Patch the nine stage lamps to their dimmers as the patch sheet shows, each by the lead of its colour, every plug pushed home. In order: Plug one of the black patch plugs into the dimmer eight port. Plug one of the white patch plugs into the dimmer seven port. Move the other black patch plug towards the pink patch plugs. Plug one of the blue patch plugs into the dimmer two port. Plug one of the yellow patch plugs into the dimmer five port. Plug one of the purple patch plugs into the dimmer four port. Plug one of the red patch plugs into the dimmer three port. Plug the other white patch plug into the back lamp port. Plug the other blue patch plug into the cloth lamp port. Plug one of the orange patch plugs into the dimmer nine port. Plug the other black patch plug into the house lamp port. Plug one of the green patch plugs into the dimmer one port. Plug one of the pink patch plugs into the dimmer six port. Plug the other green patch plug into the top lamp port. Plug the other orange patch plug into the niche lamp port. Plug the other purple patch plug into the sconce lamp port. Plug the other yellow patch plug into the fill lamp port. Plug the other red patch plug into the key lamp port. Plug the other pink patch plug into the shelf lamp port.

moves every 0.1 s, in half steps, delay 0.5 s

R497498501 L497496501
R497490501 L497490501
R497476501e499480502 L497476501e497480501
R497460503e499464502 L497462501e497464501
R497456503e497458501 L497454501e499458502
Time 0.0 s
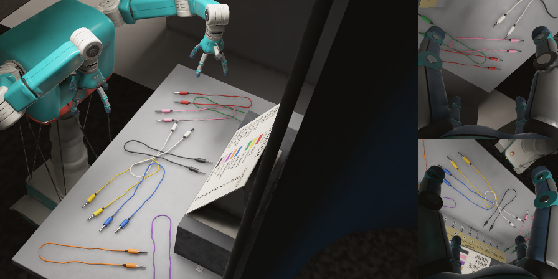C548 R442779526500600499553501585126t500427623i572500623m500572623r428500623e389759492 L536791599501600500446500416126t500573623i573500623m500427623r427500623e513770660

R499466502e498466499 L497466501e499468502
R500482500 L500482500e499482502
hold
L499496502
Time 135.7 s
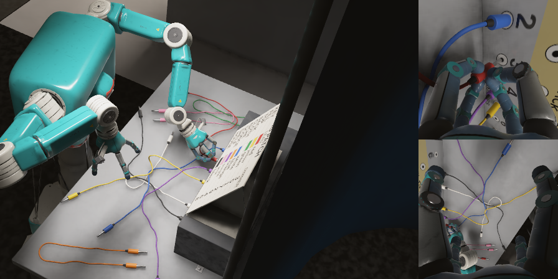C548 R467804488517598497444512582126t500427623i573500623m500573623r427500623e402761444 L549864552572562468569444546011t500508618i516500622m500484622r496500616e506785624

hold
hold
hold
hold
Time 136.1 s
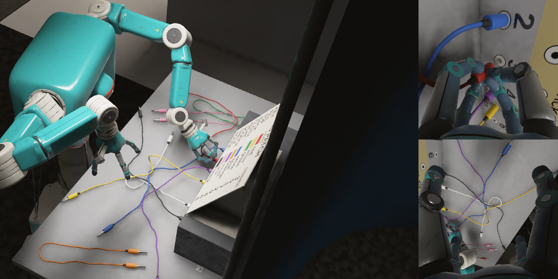C548 R467804488517598497444512582126t500427623i573500623m500573623r427500623e402761444 L551864551572562468569444546011t500508618i516500622m500484622r496500616e506785624

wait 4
L507496499t500493496i474500483m500526483r511500492
L516496494t500491494i472500480m500528480r513500490
L523496492i471500480m500529480
L528496490i471500479r513500490
L533496490
L531496489
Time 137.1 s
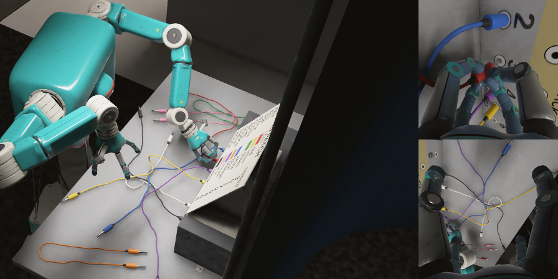C548 R467804488517598497444512582126t500427623i573500623m500573623r427500623e402761444 L551864551572562468569444546011t500508618i516500622m500484622r496500616e506785623

R503498499 L531496489i470500480
L525496493
hold
hold
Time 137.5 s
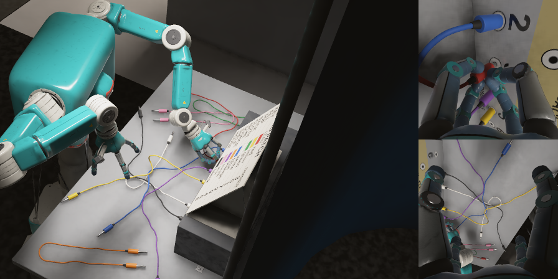C548 R466804488517598497444512582126t500427623i573500623m500573623r427500623e402761444 L554864549571562468569444546009t500507617i517500622m500485621r497500615e506787622

hold
hold
hold
hold
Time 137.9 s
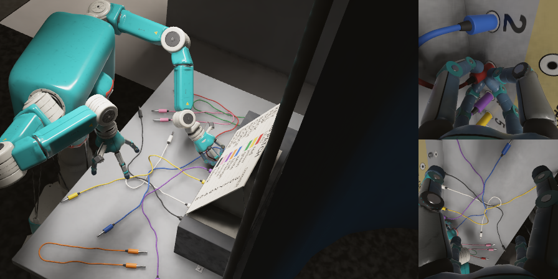C548 R466804488517598497444512582126t500427623i573500623m500573623r427500623e402761444 L557864548571562468569445546009t500507617i517500622m500486621r497500615e505788621

hold
hold
hold
hold
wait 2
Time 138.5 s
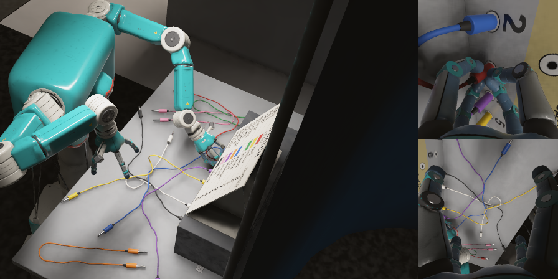C548 R466804488517598497444512582126t500427623i573500623m500573623r427500623e402761444 L557864548571562468570445546009t500507617i517500622m500486621r497500615e505788621

hold
hold
hold
hold
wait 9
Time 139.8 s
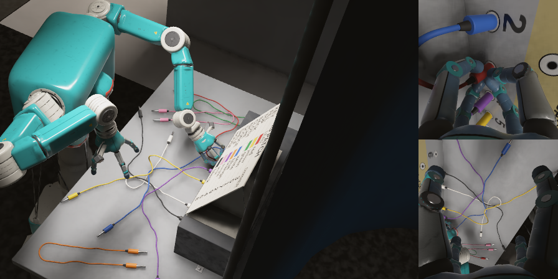C548 R466804488517598497444512582126t500427623i573500623m500573623r427500623e402761444 L557864548571562468570445546009t500507617i517500622m500486621r497500615e505788621

hold
hold
hold
hold
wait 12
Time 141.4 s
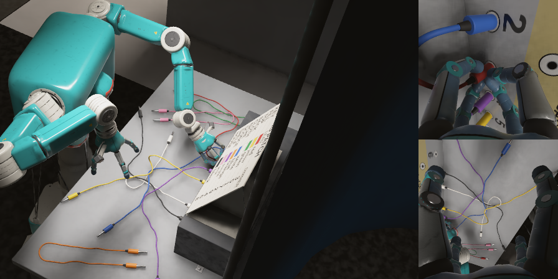C548 R466804488517598497444512582126t500427623i573500623m500573623r427500623e402761444 L557864548571562468570445546009t500507617i517500622m500486621r497500615e505788621

hold
hold
hold
hold
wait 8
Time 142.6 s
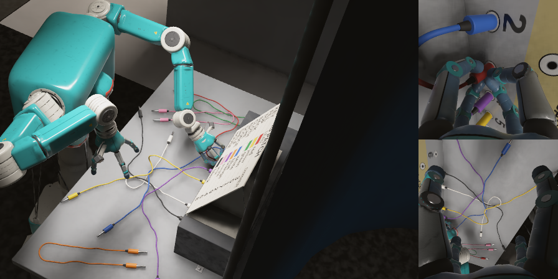C548 R466804488517598497444512582126t500427623i573500623m500573623r427500623e402761444 L557864548571562468570445546009t500507617i517500622m500486621r497500615e505788621

hold
R513510516504488500500t500503500i496500501m500497500r503500501 L509496500
R522520536509476500500t500511500i488500501m500489500r512500501 L501496503t500496497i476500485m500522486r507500496
R528528551512466498500t500511499i487500500m500489499r513500500 L496492505t500507502i491500495m500506496r492500503
R530532561515458496500t500510499i489500499m500490499r511500499 L490486509t500517505i506500500m500491501r479500507
R530536567516456494500t500507499i490500499m500490499r510500499e545476511 L473472512t500518506i510500501m500488502r477500508
R531538570515456491500t500506500i489500500m500488500r511500500 L456460522i511500501m500489501r483500505
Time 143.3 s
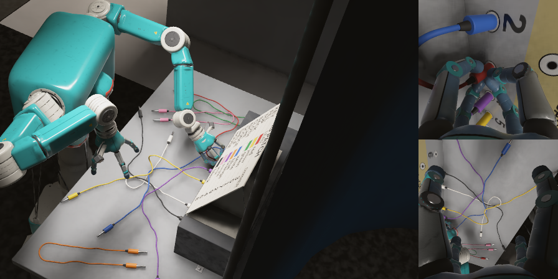C548 R466804489518598498443512581126t500427623i573500623m500573623r427500623e403761444 L557864548571562468569445546009t500507617i517500622m500485621r497500615e505788622

R532538573516458489500t500505500i487500500m500487500r512500500 L448454539t500505501i507500501m500493501e505446533
R533540571516458489500t500505500i487500500m500487500r512500500 L444456554i502500500m500498500e504438545
R533542569514460487500t500507500i488500500m500488500r512500500 L444452569500500504500
R533542571515460485500t500508500i488500500m500488500r512500500 L446450579502498510500
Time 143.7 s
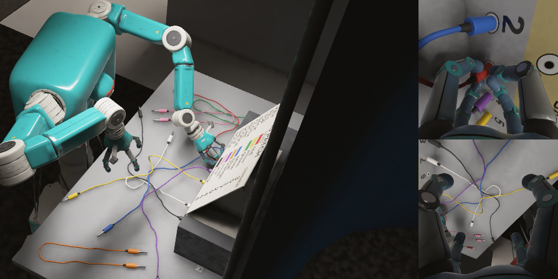C548 R473812500518598512423506564106t500440623i558500623m500560623r441500623e411757446 L555863549572562468569444547024t500518621i519500622m500481622r486500620e506785623

R532542573513462484500t500509500i488500500m500488500r512500500 L448450584503496512500
R533544571514462482500t500509500i488500500m500488500r512500500 L453450584503496514500
R533546571515462480500t500511500i495500500m500490500r507500500e576520526 L454450587504496517500
R533546571515464480500t500512500i495500500m500495500r505500500e575524528 L456450588504496517500e473434578
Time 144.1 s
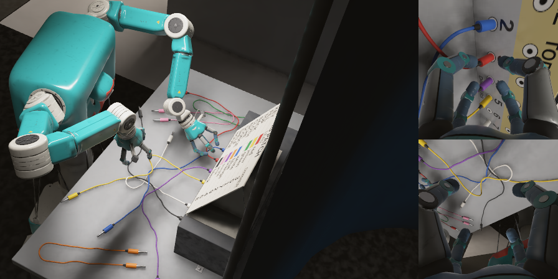C548 R481822518518594530406508534082t500448623i543500623m500543623r456500623e425754449 L543852561571562468569445546041t500526623i527500623m500473623r474500623e507772633

R531548570514466478500t500512500i497500500m500497500r504500500e574532530 L455452589504496515500
R531548570515468476500t500502500i495500499m500496499r505500499e573540534 L455452589504494515500
R530552567515468476500t500508498i484500495m500484495r517500495 L457454588505494518500
R530554567513468475500t500502500i498500500m500498500r502500500 L459452589505496518500
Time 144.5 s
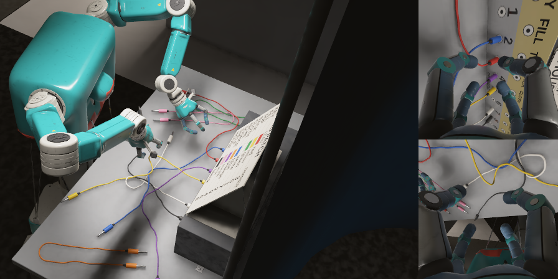C548 R489832533519587545402517507057t500460623i530500623m500530623r469500623e442757454 L532843579565570471573451547040t500526623i527500623m500473623r474500623e505759650

R528556562513470475500t500510497i490500496m500491496r510500496 L458452591505496518500
R526552557512474477500t500501501i507500502m500507502r493500502 L460454587506494516500
R516538538507486483500 L469464567505496513500
R506522520503496493500 L477474547502498510500
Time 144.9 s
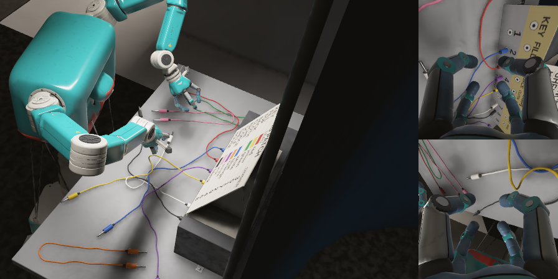C548 R496843549519579558407534485041t500469623i524500622m500523622r476500622e458765461 L523833598558578475577458549040t500526623i527500623m500473623r474500623e497746668

R504514511r496500501 L481478538503498508500e455480528
R504514511 L483480534503498508500e442446497
R502512510500500500500 L483476540503496508500e422422475
R500506504 L477462562506494511500e412458523
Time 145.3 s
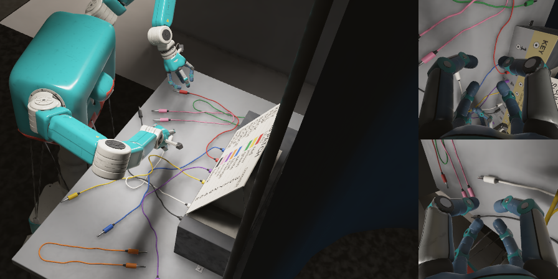C548 R501855561519571568418549471035t500474623i523500622m500523622r477500622e469778468 L515825616550584480580465550040t500526623i527500623m500473623r474500623e483740687

R499500502 L469452582506492516500e420526594
L461454594505492519500e432578627
L458456593506494520500e441606621
L459456589508494521500e455620598
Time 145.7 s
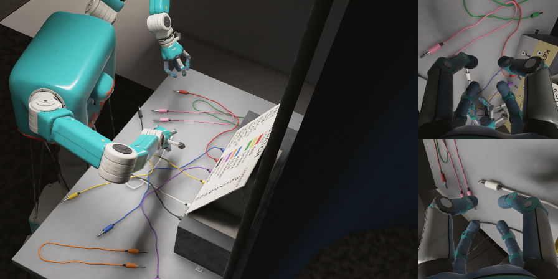C548 R502858563519571568418550472039t500473623i526500623m500526623r474500623e471782469 L512822623545587481581469550040t500526623i527500623m500473623r474500623e470730689

L463456586510492522500e467610571
L469464576511490524500e481570538
L477472558512490523500e494532515
L489482530509494515500e500508504
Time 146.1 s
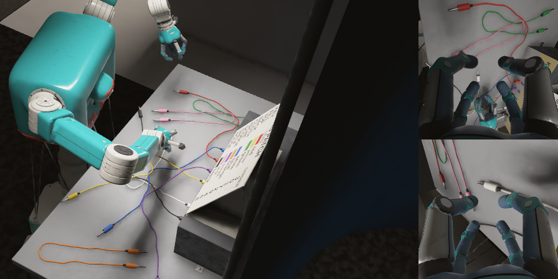C548 R502859563519571568418550471039t500473623i526500623m500526623r474500623e471783469 L504812643534593487581477553040t500526623i527500623m500473623r474500623e455743712

hold
hold
hold
R508510532500498500500 Lt500506500i505500500m500495500r494500500
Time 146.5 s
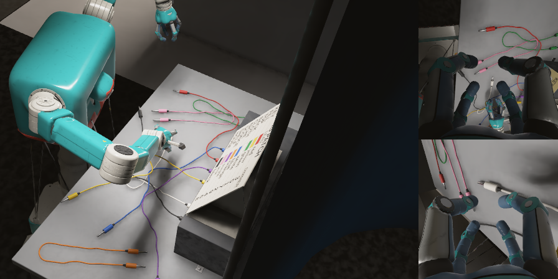C548 R502859563519571568418550471039t500473623i526500623m500526623r474500623e471783469 L498806658521598494582486556040t500526623i527500623m500473623r474500623e450760723

R519524563500496500500 Lt500514500i514500500m500486500r486500500
R520542570500496500500 Lt500522500i521500500m500479500r478500500
R516552555 L499496502t500525500i526500500m500474500r474500500
R508550532 Lt500525500i528500500m500472500r472500500
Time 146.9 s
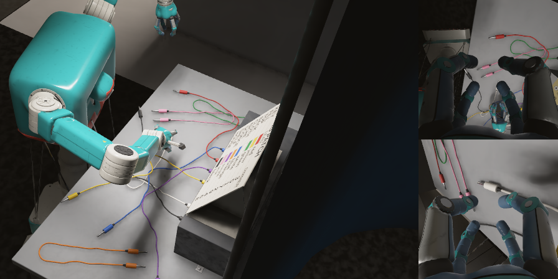C548 R502859563519571568418550472039t500473623i526500623m500526623r474500623e471783469 L497804660517599497581488557040t500526623i527500623m500473623r474500623e450760723

R504538517 Lt500524500i527500500m500473500r473500500
R501520507 Lm500482499r482500499
Li509500499
Lt500503500
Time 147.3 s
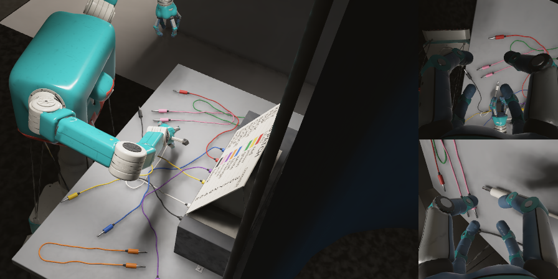C548 R506868576517571568419550469039t500473623i526500623m500526623r474500623e479792481 L497805660517599497581488557081t500548623i546500623m500454624r454500624e450760723

hold
hold
hold
R501500498
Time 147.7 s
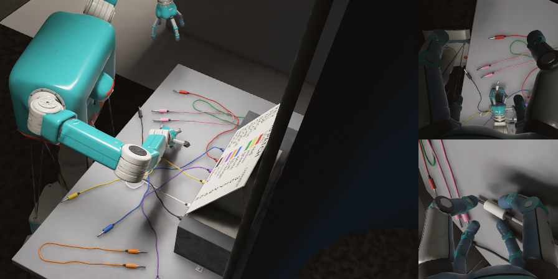C548 R507874578518571568419550469039t500473623i526500623m500526623r474500623e480798483 L497804660517599497581488557126t500571623i572500623m500428623r429500623e450760723

R502502496
hold
Ri502500501m500501501
Rm500502501
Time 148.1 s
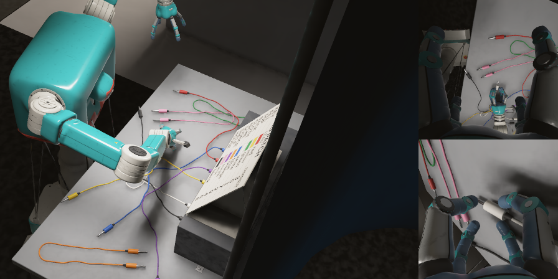C548 R507874578518571568419550469039t500473623i526500623m500526623r474500623e480798483 L497804660517599497581488557126t500573623i573500623m500428623r428500623e450760723

Ri503500501
Rt500504500i498500501m500497501r504500500
R497498501500502500500t500512500i490500501m500489501r511500500
R497498501500506500500t500512500i489500500m500489500r512500500
Rt500511500i489500500r512500500
Ri499500499m500498499r505500500
R499496502t500501499i496500498m500496498r501500499
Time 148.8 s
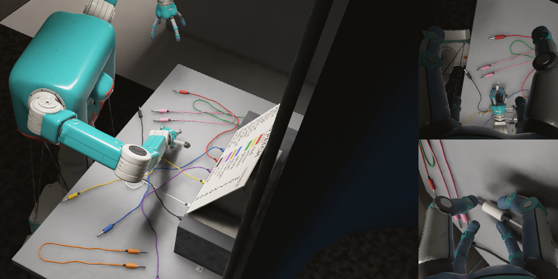C548 R507874578518571568419550469038t500474623i525500623m500525623r474500623e480798483 L497804660517599497581488557126t500573623i573500623m500427623r428500623e450760723

Rt500503497i490500495m500489495r506500496
Rt500507495i483500492m500483492r512500493
Rt500512493i476500487m500476487r518500489
Rt500512493i473500484m500473484r517500489
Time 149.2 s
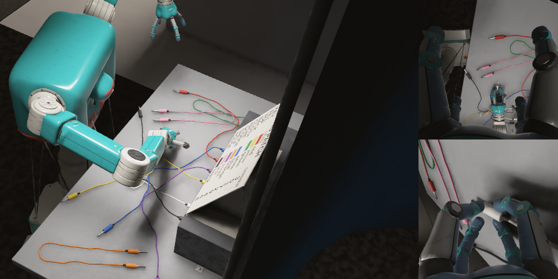C548 R507874578520571568418550472018t500487623i518500625m500518624r486500623e479801481 L497804660517599497581488557126t500573623i573500623m500427623r428500623e450760723

Ri473500483
hold
Rm500475484
R500492500
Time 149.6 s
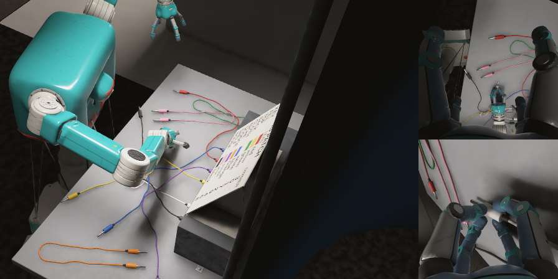C548 R507874578520571568418550472011t500492620i517500624m500516623r493500619e479801482 L497804660517599497581488557126t500573623i573500623m500427623r428500623e450760723

R501470498
R502446496500502500500
R504424491500510500500
R508412486500522500500
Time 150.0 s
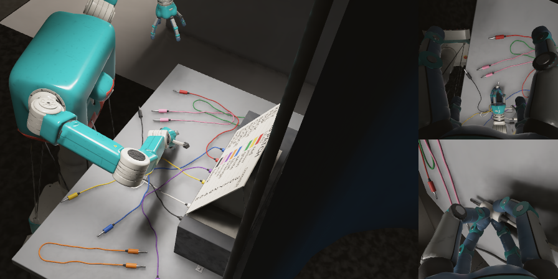C548 R507874578520571568418550472008t500494619i517500623m500515623r495500618e479801482 L497804660517599497581488557126t500573623i573500623m500427623r428500623e450760723

R514416482499538502500
R518428477499550502500
R521438476500556500500
R522446475500558500500
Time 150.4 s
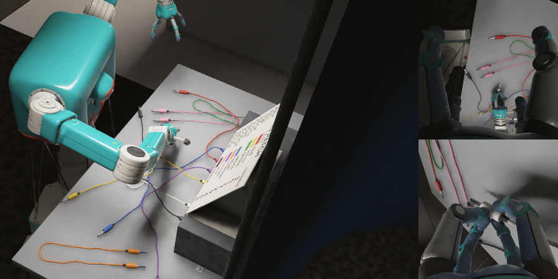C548 R508862576523571567417550476008t500494619i517500623m500515623r495500618e478794479 L497804660517599497581488557126t500573623i573500623m500427623r428500623e450760723

R524454475500558500500
R524462475500560500500
R526468476500560500500
R526474474499560502500
